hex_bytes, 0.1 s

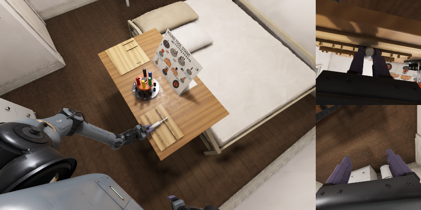R 77 843 -239, -24 97 -6, 27 0 -96, 80. L -52 980 202, 64 65 42, -55 0 84, 23. Base. Camera 1014, 0 93 36, 100 0 0

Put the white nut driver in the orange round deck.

800800800800800800262800800800800800800FFF800800800
